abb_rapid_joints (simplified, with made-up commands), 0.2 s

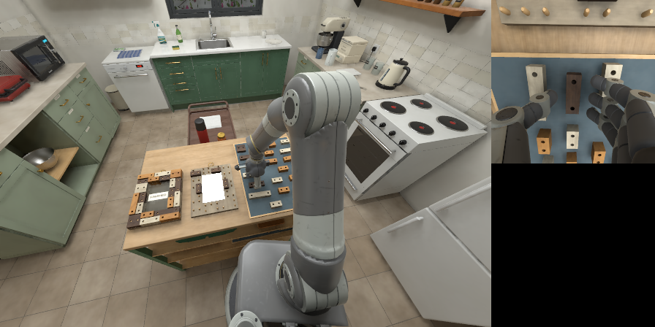R joints -11 29 6 119 -15 37 0, 504 132 66, 0 0 -100, 98 21 0, 50, tips 0 -38 176, 30 36 178, 0 36 178, -30 36 178. Torso joints 831. Base. Camera 16 160 814, 63 3 -78, 4 -100 0
MoveAbsJ [-11.3,29.0,6.0,119.3,-15.3,36.8,0.2], v10, fine, tool0;
g_MoveTo 49.9;
Set_thumb [0.0,-37.5,176.2];
Set_index [30.3,35.6,178.4];
Set_middle [0.0,35.7,178.4];
Set_ring [-30.3,35.5,178.3];
Set_torso [831.1];
Set_base [0.0,0.0,0.0];

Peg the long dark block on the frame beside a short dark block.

MoveAbsJ [-11.6,31.0,5.7,119.2,-15.1,34.7,1.2], v80, fine, tool0;
g_MoveTo 38.2;
Set_thumb [0.0,-32.0,176.2];
Set_index [30.3,30.1,178.4];
Set_middle [0.0,30.2,178.4];
Set_ring [-30.3,30.5,178.3];
